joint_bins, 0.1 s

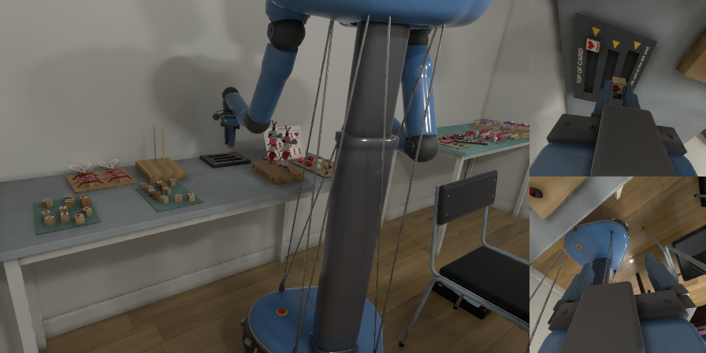R joints 0 -35 142 0 -107 0, 220 -216 93, 0 0 -100, 0 -100 0, 94. L joints 12 25 82 0 -108 -77, 566 323 98, -1 0 -100, -90 -43 1, 23. Torso joints 692. Base. Camera -1032 519 512, 92 -22 -34, -21 -98 6

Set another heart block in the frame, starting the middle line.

128 128 128 128 128 128 255 125 131 116 126 137 127 47 128 128 128 128
